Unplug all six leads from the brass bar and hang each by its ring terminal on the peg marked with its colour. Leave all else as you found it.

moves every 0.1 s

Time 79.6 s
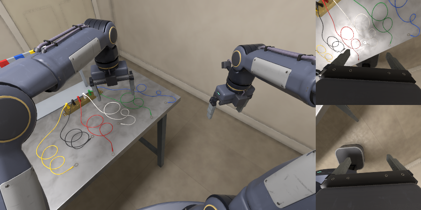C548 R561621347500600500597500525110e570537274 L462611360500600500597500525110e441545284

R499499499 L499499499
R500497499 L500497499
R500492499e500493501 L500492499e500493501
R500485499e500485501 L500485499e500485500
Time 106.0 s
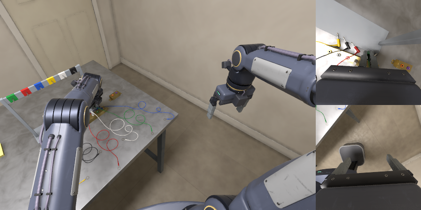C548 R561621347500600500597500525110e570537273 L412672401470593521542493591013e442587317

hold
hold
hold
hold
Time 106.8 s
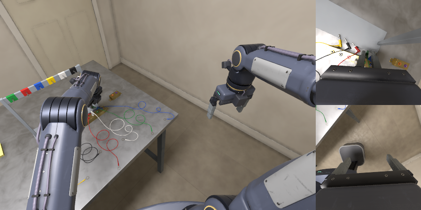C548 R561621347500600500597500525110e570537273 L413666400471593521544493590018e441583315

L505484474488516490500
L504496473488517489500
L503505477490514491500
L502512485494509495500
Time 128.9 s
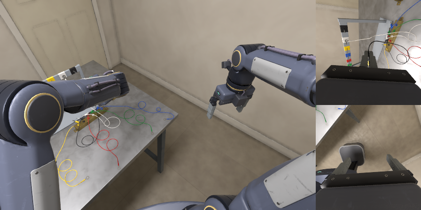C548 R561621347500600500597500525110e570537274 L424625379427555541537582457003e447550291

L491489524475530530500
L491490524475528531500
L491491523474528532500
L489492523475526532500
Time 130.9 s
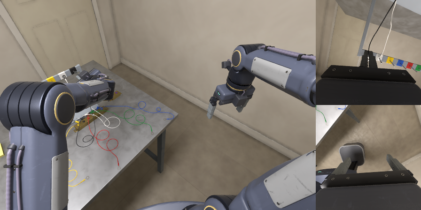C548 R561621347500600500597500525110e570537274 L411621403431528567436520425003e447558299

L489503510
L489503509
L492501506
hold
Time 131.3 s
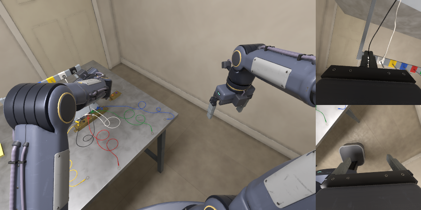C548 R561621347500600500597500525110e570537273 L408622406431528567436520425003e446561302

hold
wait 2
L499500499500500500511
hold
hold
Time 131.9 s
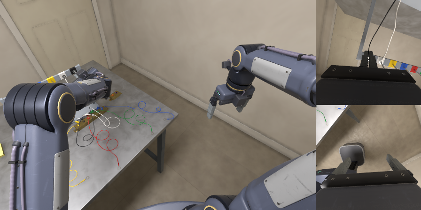C548 R561621347500600500597500525110e570537273 L407622406431528567436520425003e445561302

hold
hold
hold
hold
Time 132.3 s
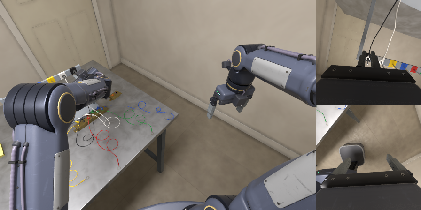C548 R561621347500600500597500525110e570537274 L407622406431528567436520425014e445561302

hold
hold
L510496486e501492494
L519495473502499499500
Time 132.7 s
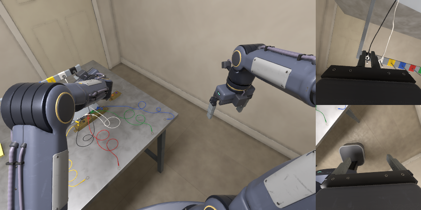C548 R561621347500600500597500525110e570537273 L410622403431528567436520425014e446560301

L526496459507493490500
L524501453512486481500
L522504450517479473500
L516508452520475470500
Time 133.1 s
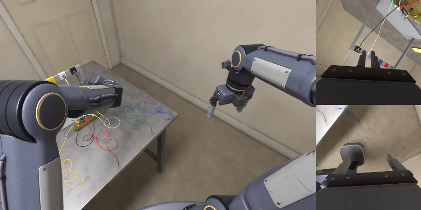C548 R561621347500600500597500525110e570537274 L419622385427537557463549421014e448552293

L512511453522471468500
L510514454523469468500
L508515456523467470500
L506515457523466471500
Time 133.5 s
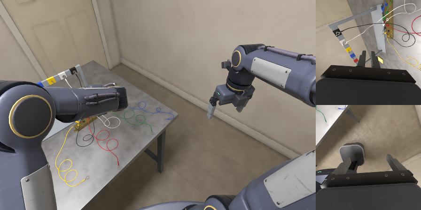C548 R561621347500600500597500525110e570537274 L423628366425554539523576440014e446547287

L505516458524464473500
L503517460523463475500
L502519460523461475500
L501519461522461477500
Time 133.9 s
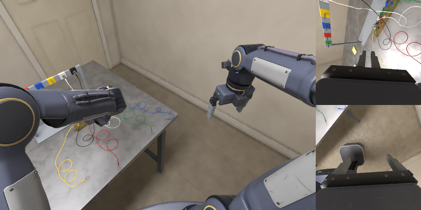C548 R561622347500600500597500525110e570537274 L425635351431569522569572490014e444544283

L501520460522460478500
L501520461522459479500
L500520463520458481500
L499521464519457482500
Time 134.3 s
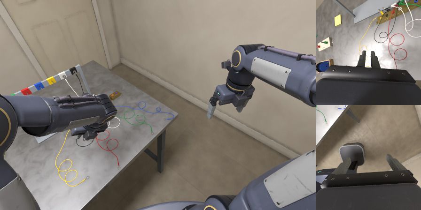C548 R561621347500600500597500525110e570537274 L425644335444583508573544552014e440541277

L498522465518457482500
L498522466517457483500
L498523467516456483500
L498525467514455484500
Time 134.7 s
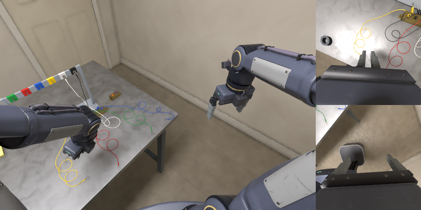C548 R561621347500600500597500525110e570537274 L424654322464593501533512594014e435539273

L498526468513454484500
L498526470511454483500
L498527474509455483500
L498528478507456484500
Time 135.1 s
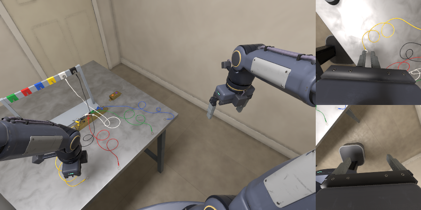C548 R561621347500600500597500525110e570537274 L424665311487599498468498595014e430539271

L498524486505463487500
L499518492503473490500
L500510496502486494500
L500504498
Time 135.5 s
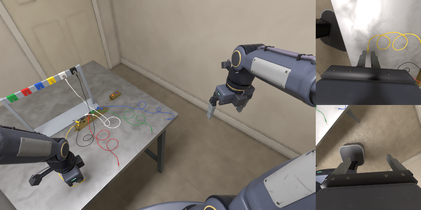C548 R561621347500600500597500525110e570537274 L423672308500600500439500579014e424542274

hold
hold
hold
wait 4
L501509499500499500500
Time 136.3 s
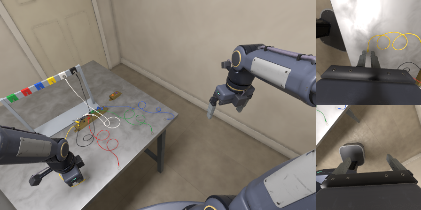C548 R561621347500600500597500525110e570537274 L423672308500600501439500579014e424542274

L502517499500498500500
L502519499500498500500
L501515499
L500511499
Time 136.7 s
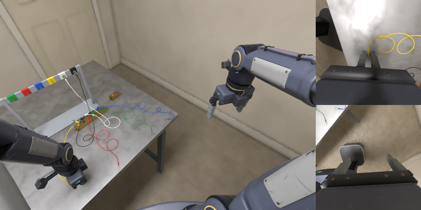C548 R561621347500600500597500525110e570537274 L424679308500600500437500578014e425546281

L500507499
L500503500
L500501499
hold
L500500499500500500486
hold
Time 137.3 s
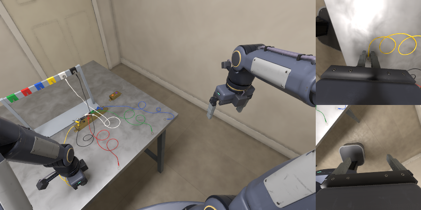C548 R561621347500600500597500525110e570537274 L424681308500600500437500578014e425548283

hold
hold
hold
hold
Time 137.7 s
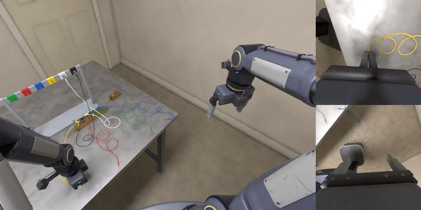C548 R561621347500600500597500525110e570537274 L424681308500600500437500578004e425548283

L499485501
L498470504500504501500e498484471
L497459509500519506500e503480464
L495457514500534511500e507482468
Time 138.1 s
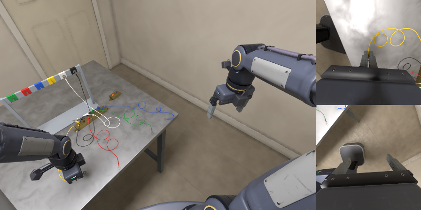C548 R561621347500600500597500525110e570537274 L423668311495600501452497588004e425542274

L495458519498542514500e509487476
L494462522496544515500e507491483
L493466524495545516500e507495490
L492469524493545516500
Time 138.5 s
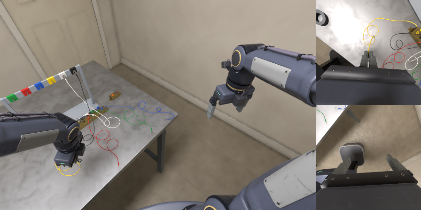C548 R561621347500600500597500525110e570537274 L421653320476597505513498599004e427538266

L492471525491545518500
L492473526490544519500
L492475526488543519500
L492476527487542519500
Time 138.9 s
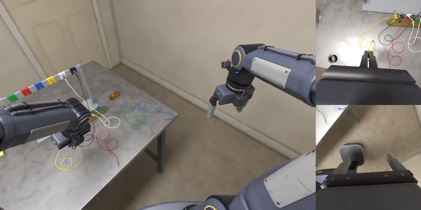C548 R561621347500600500597500525110e570537274 L417642331456589512567523571004e430538266

L491478527485542521500
L491478528484541522500
L490479528482540523500
L490480529481540524500
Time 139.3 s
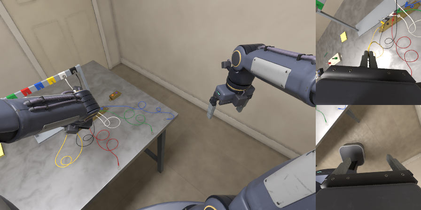C548 R561621347500600500597500525110e570537274 L413634343440577523580558516004e433539270

L490481530480538524500
L490482529479536525500
L489483530478536526500
L488484530477535528500
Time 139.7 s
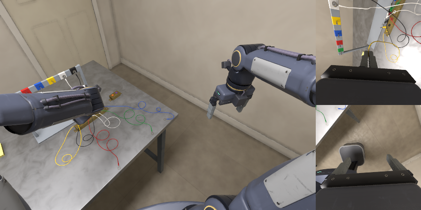C548 R561621347500600500597500525110e570537274 L409627356430562536548578459004e435541275

L488485530477533528500
L488486530477531529500
L487487530476531530500
L486488530476530532500
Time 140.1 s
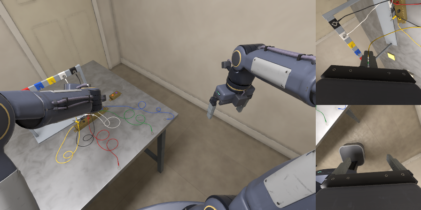C548 R561621347500600500597500525110e570537274 L404621369427546550490565425004e437543280

L484491530476528533500
L484493529477526533500
L486497522481521527500
L489499514486515520500
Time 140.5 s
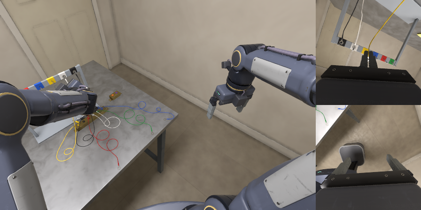C548 R561621347500600500597500525110e570537274 L398619379429532563443527422004e438546285

L493500506492508511500
hold
L499499499
hold
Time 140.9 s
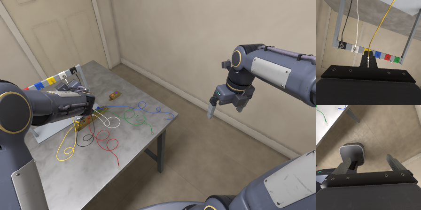C548 R561621347500600500597500525110e570537274 L397619381430531564438520424004e438547286

hold
hold
hold
L497500502
L494501505
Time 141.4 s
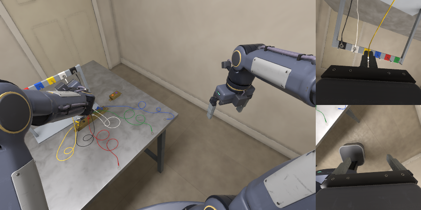C548 R561621347500600500597500525110e570537274 L397619381430531564439520424004e438547287

L491503508
L491503508
L489502509
L489502509
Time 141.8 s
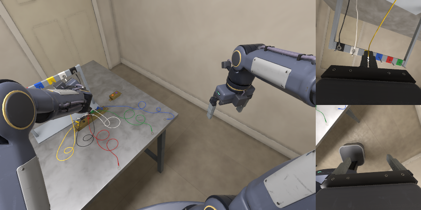C548 R561621347500600500597500525110e570537274 L393621385430531564439520423004e437549290

L489503510
L489504509
L493502505
hold
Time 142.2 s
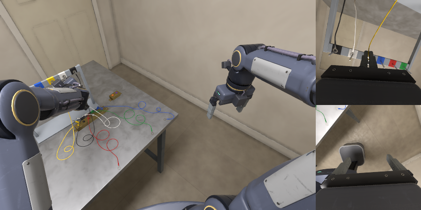C548 R561621347500600500597500525110e570537274 L389622389430531564439520423004e436552292

hold
hold
L500500499500500500510
hold
hold
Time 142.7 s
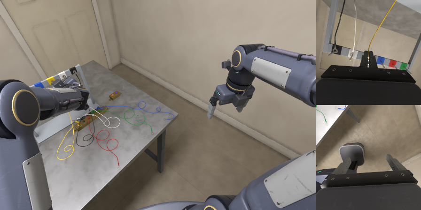C548 R561621347500600500597500525110e570537274 L389622389430531564439520424009e436552293

hold
hold
hold
hold
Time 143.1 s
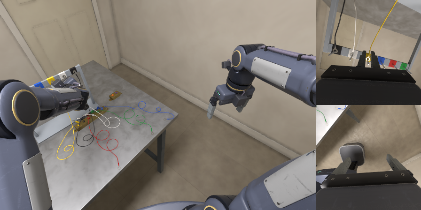C548 R561621347500600500597500525110e570537274 L389622389430531564439520424014e436552293

hold
hold
hold
L510496488
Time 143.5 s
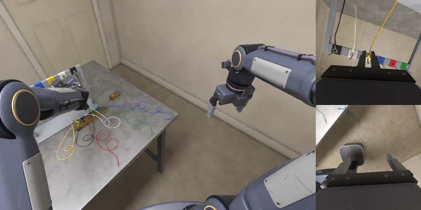C548 R561621347500600500597500525110e570537274 L390622389430531564439520423014e436552293

L521495477501500499500
L534496466503497494500
L540501460505492486500
L543506458507486478500
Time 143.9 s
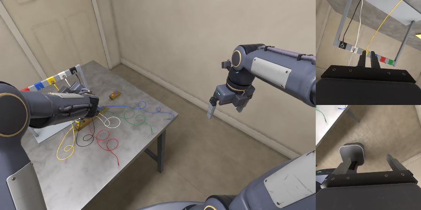C548 R561621347500600500597500525110e570537274 L404622375430537561447531421014e438546285

L540510461509482474500
L539515462509479471500
L538518464509476470500
L536520466508474470500
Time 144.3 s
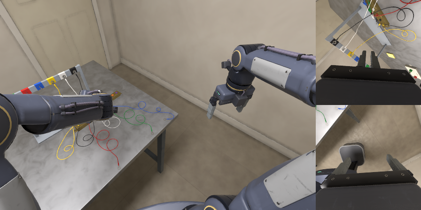C548 R561621347500600500597500525110e570537274 L420628360433558546490555417014e439542278

L535522467508473470500
L533523468507471471500
L533524469506469471500
L532526471505468472500
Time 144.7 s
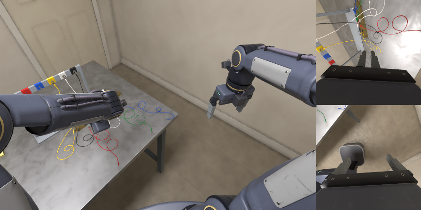C548 R561621347500600500597500525110e570537274 L433637347445579527545555430014e439541277

L530528472505468474500
L530531471504466474500
L529531473503466476500
L528534474502464476500
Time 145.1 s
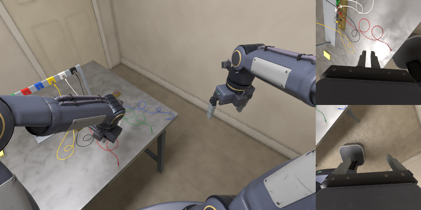C548 R561621347500600500597500525110e570537274 L445650336467594511587535466014e438542278

L527536475502464477500
L524538477501464479500
L521540480500465481500
L514536486499471484500
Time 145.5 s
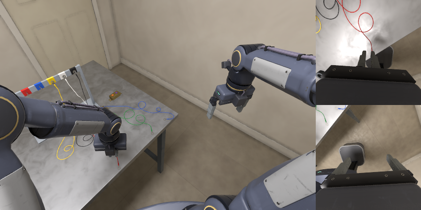C548 R561621347500600500597500525110e570537274 L455666328492600501599508514014e437545284

L508527492500479488500
L503515496500489493500
hold
hold
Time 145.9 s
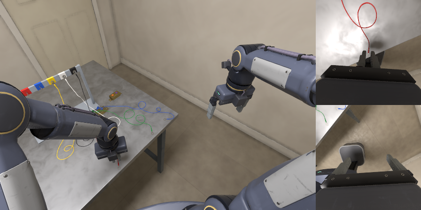C548 R561621347500600500597500525110e570537274 L456672327500600500596500528014e435548288

L500499499500500500500
hold
L500501499
L500508498
L500516497
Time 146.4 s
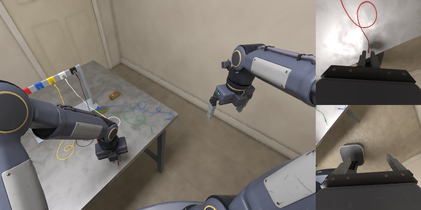C548 R561621347500600500597500525110e570537274 L456674326500600500596500528014e436549289

L500518497
L500515498
L500510499
L500507499
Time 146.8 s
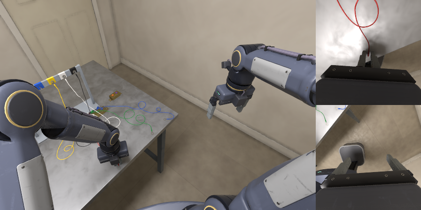C548 R561621347500600500597500525110e570537274 L457680326500600500596500528014e438552293

L500504499
hold
L500500499500500500486
hold
hold
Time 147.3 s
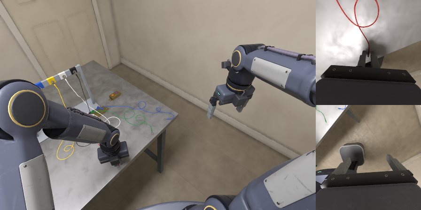C548 R561621347500600500597500525110e570537274 L457681326500600500596500528011e438553294

hold
L499500499
hold
hold
hold
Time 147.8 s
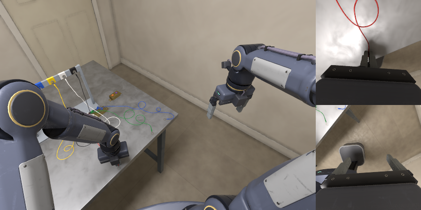C548 R561621347500600500597500525110e570537274 L457681326500600500596500528003e438553294

L497486500
L494470501501502501500
L487455504502511506500
L480451506502521511500
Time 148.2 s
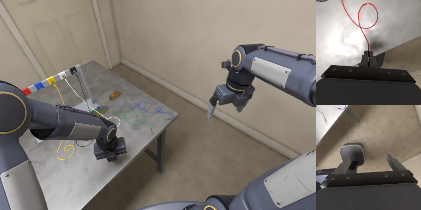C548 R561621347500600500597500525110e570537274 L454670327497600502597503523003e435547286

L473450510502528515500
L468453512502531518500
L465459514502532520500
L462462515500532521500
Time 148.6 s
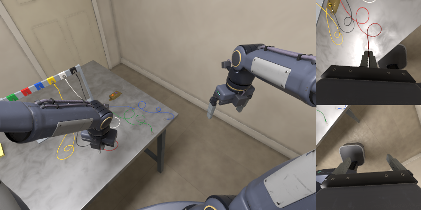C548 R561621347500600500597500525110e570537274 L442651332476597510595525481003e433540274

L461465516499532522500
L460467516498532523500
L459470516496531524500
L458472517495530526500
